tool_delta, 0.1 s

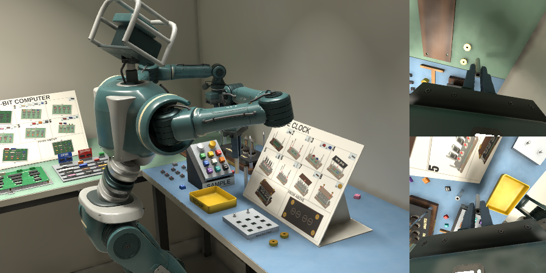R 78 564 1681, 0 100 -1, -43 -1 -90, 13. L 35 581 2237, -1 100 0, 87 1 49, 13. Base. Camera 1512, -2 28 96, 100 5 0

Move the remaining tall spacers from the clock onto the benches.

R500502549500500500495 L506501537500500500494 B500500500
